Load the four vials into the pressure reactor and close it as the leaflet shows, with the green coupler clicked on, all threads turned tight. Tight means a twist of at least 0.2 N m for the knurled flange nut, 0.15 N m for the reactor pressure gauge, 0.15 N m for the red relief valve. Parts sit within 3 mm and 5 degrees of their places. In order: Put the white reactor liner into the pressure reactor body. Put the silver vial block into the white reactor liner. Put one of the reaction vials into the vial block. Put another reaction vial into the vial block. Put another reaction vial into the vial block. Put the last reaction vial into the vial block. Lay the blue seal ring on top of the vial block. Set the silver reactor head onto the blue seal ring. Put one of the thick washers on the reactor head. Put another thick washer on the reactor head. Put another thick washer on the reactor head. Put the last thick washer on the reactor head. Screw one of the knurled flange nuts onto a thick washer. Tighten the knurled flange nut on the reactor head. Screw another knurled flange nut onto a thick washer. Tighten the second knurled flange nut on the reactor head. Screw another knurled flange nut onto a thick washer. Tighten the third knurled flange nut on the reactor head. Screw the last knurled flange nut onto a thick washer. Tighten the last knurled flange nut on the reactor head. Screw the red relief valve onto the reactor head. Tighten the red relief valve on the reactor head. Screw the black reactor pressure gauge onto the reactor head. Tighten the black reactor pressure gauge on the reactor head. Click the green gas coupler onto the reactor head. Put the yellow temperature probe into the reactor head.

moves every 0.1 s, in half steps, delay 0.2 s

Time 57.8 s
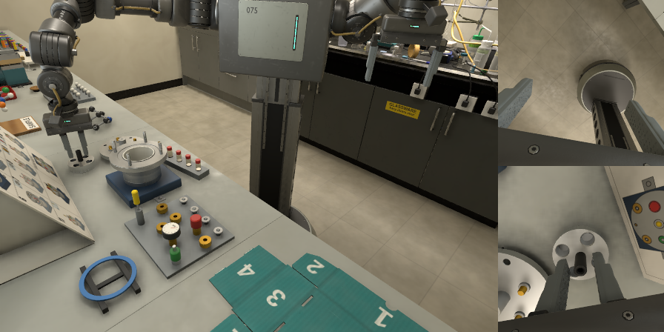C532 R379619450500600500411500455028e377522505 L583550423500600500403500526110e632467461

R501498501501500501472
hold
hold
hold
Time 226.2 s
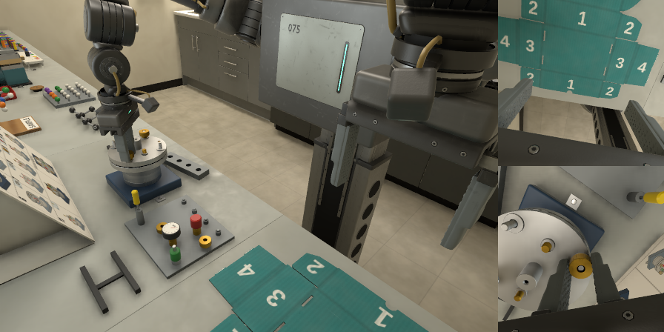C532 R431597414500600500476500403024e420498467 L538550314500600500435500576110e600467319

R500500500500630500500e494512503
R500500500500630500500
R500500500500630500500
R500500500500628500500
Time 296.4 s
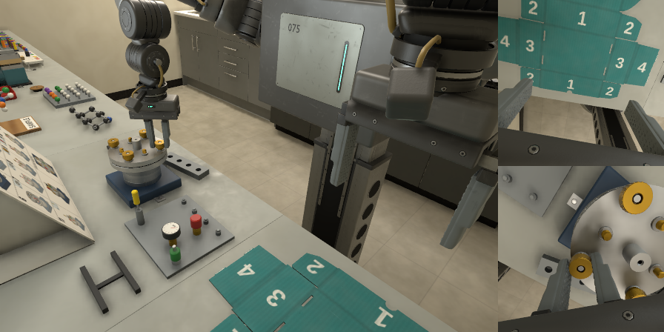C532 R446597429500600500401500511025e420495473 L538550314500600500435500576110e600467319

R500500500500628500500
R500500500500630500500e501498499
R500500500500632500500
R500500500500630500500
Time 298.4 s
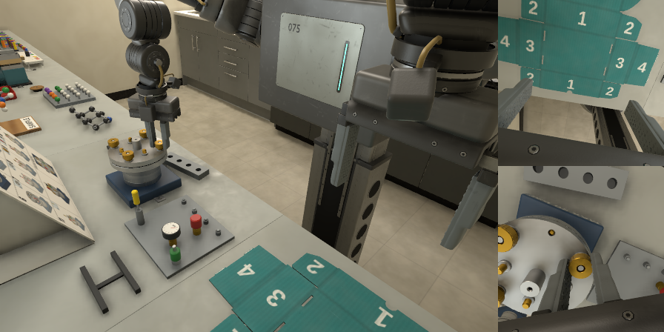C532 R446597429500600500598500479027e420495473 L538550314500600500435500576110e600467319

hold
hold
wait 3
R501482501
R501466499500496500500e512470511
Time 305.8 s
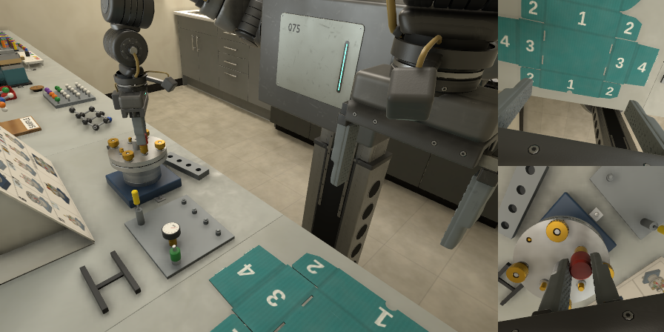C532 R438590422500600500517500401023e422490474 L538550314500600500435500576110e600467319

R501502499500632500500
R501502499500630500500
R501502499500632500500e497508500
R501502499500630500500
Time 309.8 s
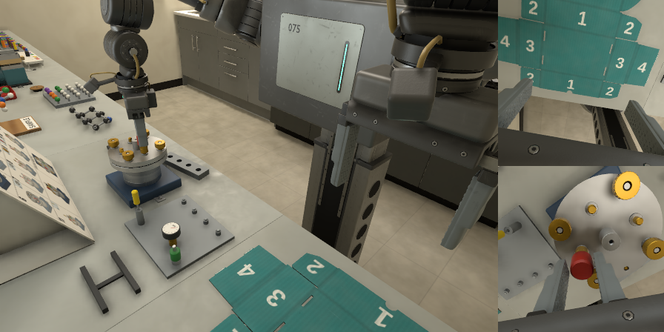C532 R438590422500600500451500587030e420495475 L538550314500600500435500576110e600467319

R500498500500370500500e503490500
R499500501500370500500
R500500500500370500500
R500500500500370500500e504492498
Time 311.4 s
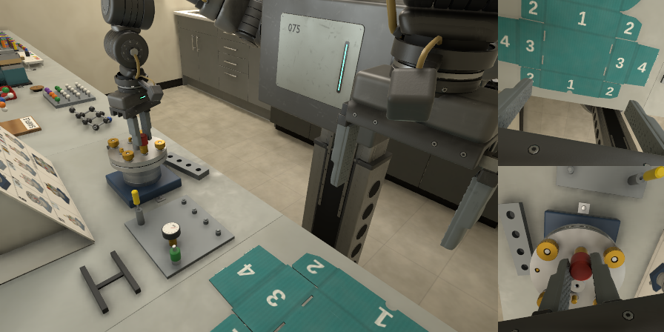C532 R438590422500600500437500423023e422492474 L538551314500600500435500576110e600467319

R500500500500630500500e494510503
R500500500500630500500
R500500500500628500500e497502503
R500500500500630500500
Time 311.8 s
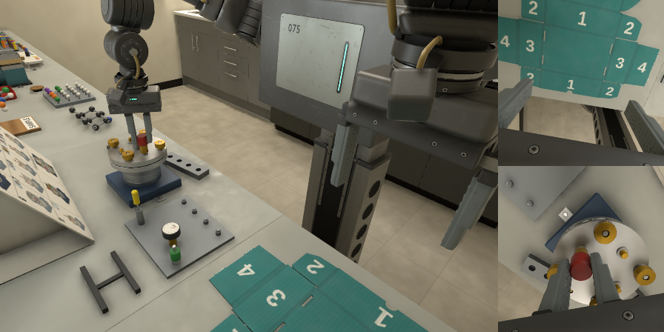C532 R438590422500600500400500501023e421493474 L538550314500600500435500576110e600467319

R501500499500630500500
R501500499500630500500e496508502
R503500500500630500500
R503500500500630500500e499502501
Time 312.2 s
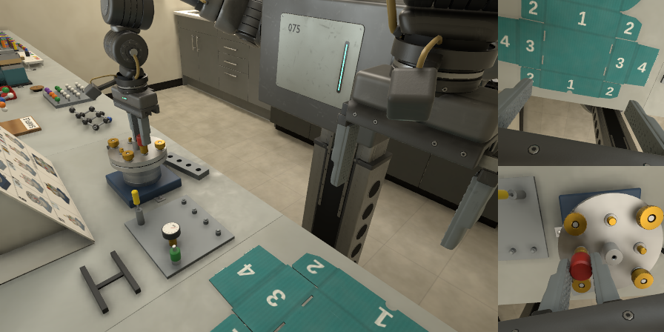C532 R438591422500600500438500579023e420495474 L538550314500600500435500576110e600467319

R501500499500630500500
R501500499500630500500
R501500499500630500500e496506502
R501500499500630500500
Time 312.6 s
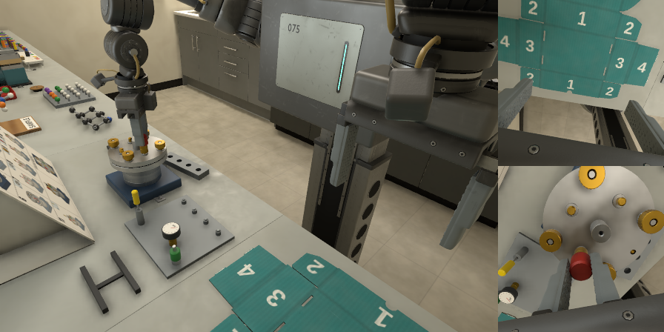C532 R438591422500600500523500597023e420496475 L538551314500600500435500576110e600467319

R501500499500630500500
R501500499500630500500e499504501
R501500499500630500500
R501500499500630500500
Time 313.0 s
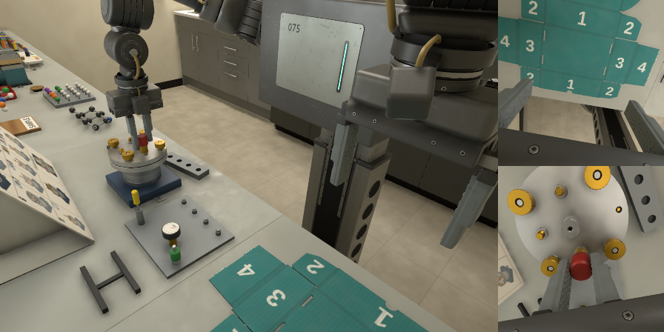C532 R438591422500600500585500553023e419497475 L538550314500600500435500576110e600467319

R501500499500622500500e497506500
R501500499500580500500
R500500497500534500500
hold
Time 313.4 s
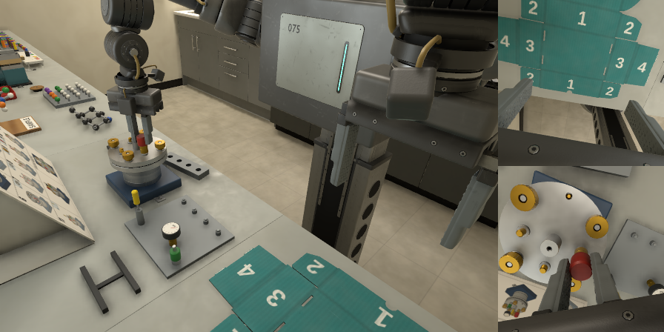C532 R438591422500600500595500469023e419498475 L538550314500600500435500576110e600467319

hold
hold
R500500497500500500510
R500500497500500500507
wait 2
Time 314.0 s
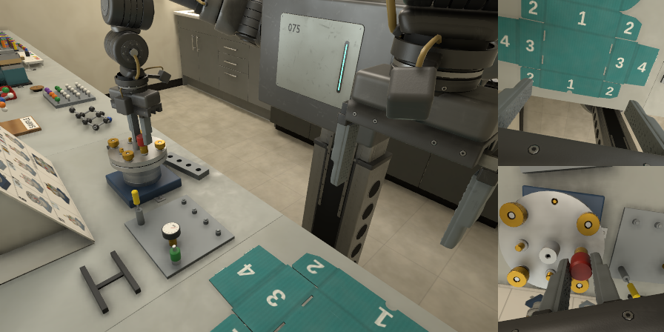C532 R438591422500600500589500454023e419498475 L538550315500600500435500576110e600467319

hold
hold
R500500503500472500500
R501500501500426500500
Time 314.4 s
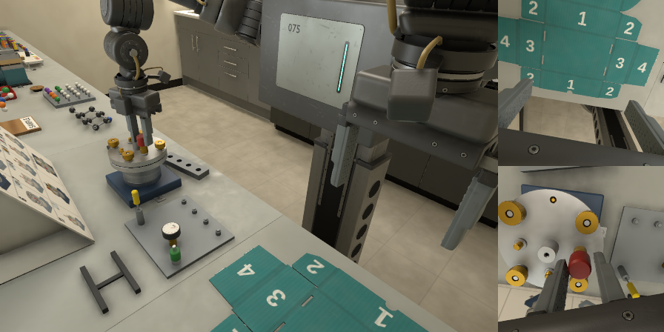C532 R438591422500600500589500454030e419498475 L538551314500600500435500576110e600467319

R500500500500388500500e503492500
R500498500500372500500
R500498500500370500500
R501500501500370500500e503492500
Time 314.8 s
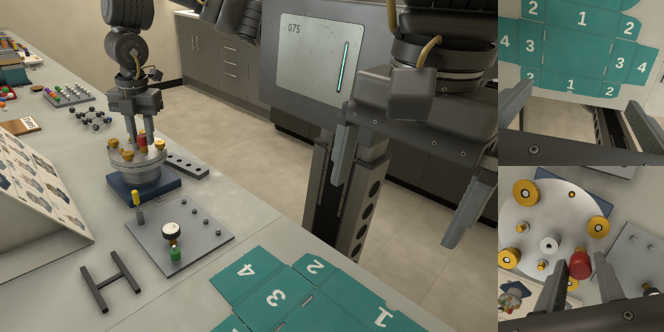C532 R438591422500600500600500495030e419498475 L538550314500600500435500576110e600467319

R500500500500370500500
R500500500500370500500
R500500500500370500500e503492500
R500500500500370500500
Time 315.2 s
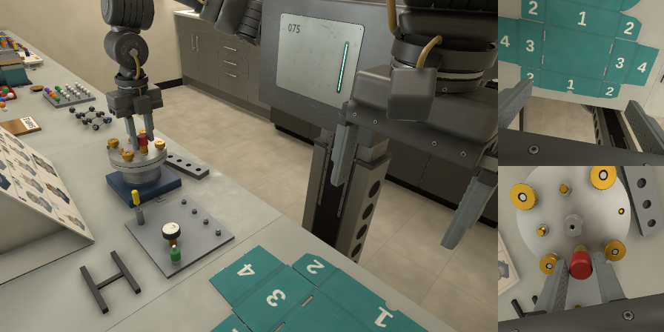C532 R438591422500600500566500575030e420496475 L538550314500600500435500576110e600467319

R500500500500370500500
R500500500500370500500e503492500
R500500500500370500500
R500498500500370500500
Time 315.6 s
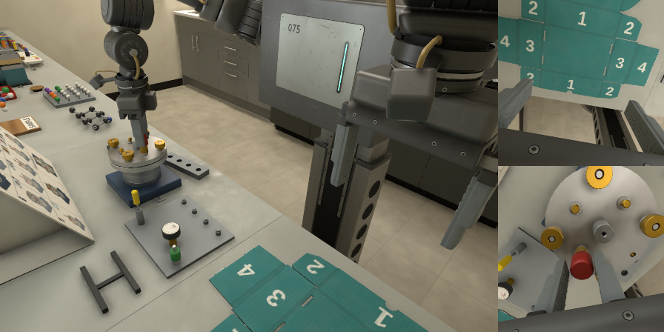C532 R438591422500600500482500598030e420495474 L538550314500600500435500576110e600467319

R501500501499370499500e503492500
R500500500499370499500
R500500500500370500500
R500500500499370501500e504494498
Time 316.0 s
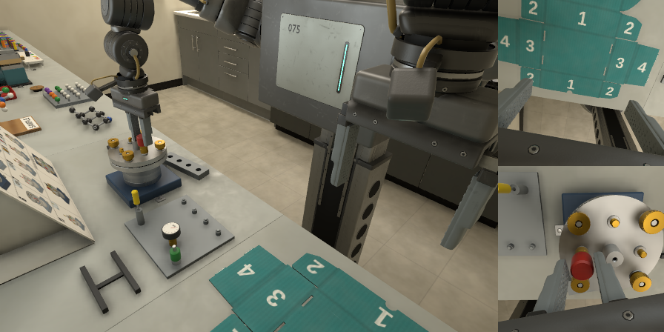C532 R438591422500600500407500538030e421493474 L538550314500600500435500576110e600467319

R500500500500370500500
R500498500500370500500
R500500500500370500500e504492498
R500500500499370499500
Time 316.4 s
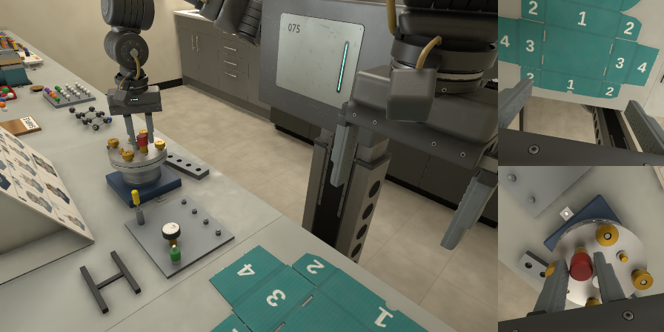C532 R438591422500600500412500452030e421492473 L538551314500600500435500576110e600467319

R500500500500396500469
R500498500500444500500
hold
hold
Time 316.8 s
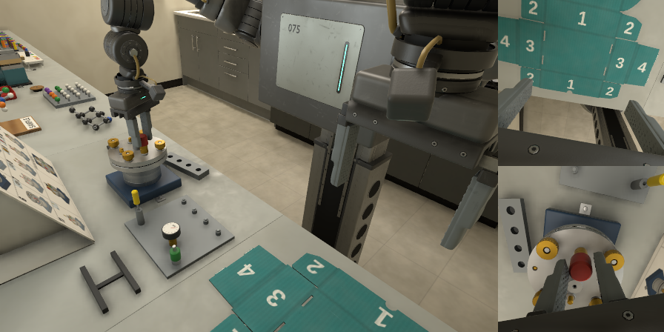C532 R438591422500600500467500405030e422491473 L538550314500600500435500576110e600467319

hold
hold
hold
hold
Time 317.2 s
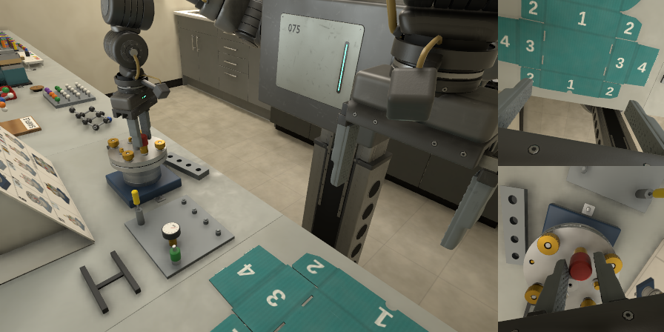C532 R438591422500600500475500403024e422491473 L538550314500600500435500576110e600467319

R500500500500526500500
R500500500500574500500e499500501
R500500500500612500500
R500500500500628500500
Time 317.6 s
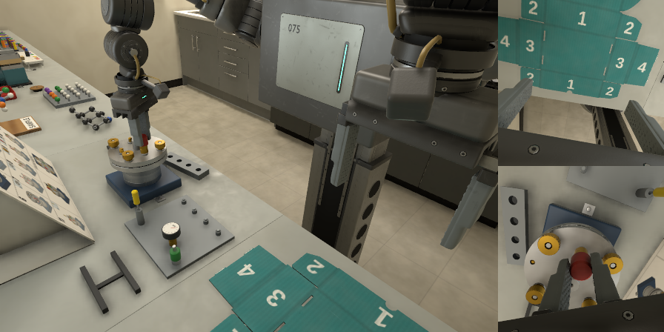C532 R438591422500600500464500407024e422492474 L538550314500600500435500576110e600467319

R500500500500630500500e497506503
R500500500500632500500
R500500500500630500500
R500500500500628500500e497506500
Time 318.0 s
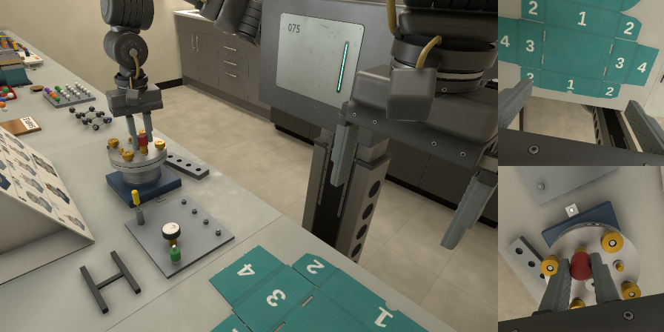C532 R438591422500600500410500457024e421493474 L538551314500600500435500576110e600467319

R500500500500630500500
R500500500500630500500
R500500500500630500500e499504501
R503500500500630500500
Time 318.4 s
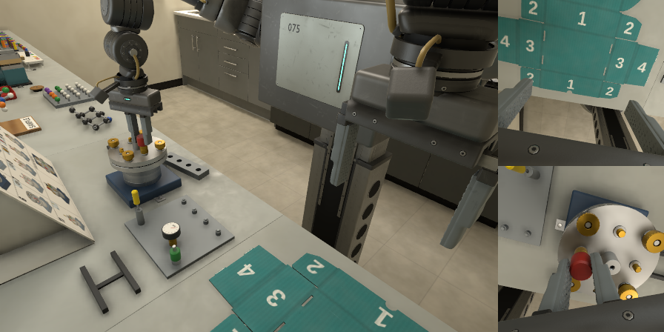C532 R438591422500600500410500544024e421494474 L538550314500600500435500576110e600467319

R503500500500632500500
R501500499501632499500
R501500499501628499500e497506500
R501500499500630500500
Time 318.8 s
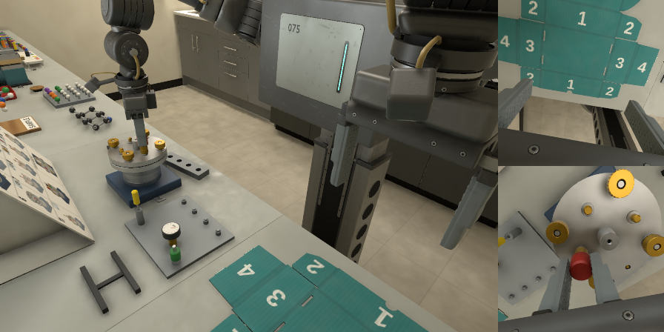C532 R438591422500600500490500599024e420496475 L538550314500600500435500576110e600467319

R501500499500630500500e499502501
R501500499500628500500
R501500499500628500500
R501500499499632499500e497506503
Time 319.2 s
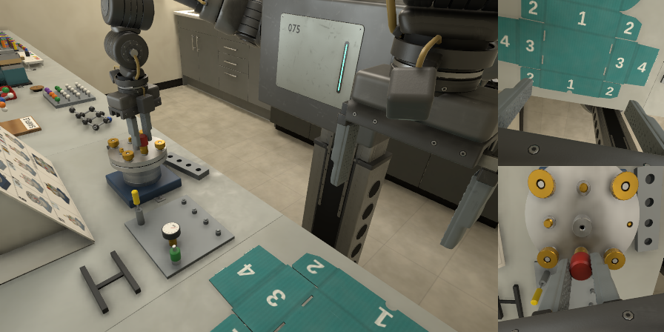C532 R438591422500600500571500570024e419497475 L538550314500600500435500576110e600467319

R501500499499632499500
R501500499500628500500
R501500499499604499510
R500500497499556499507
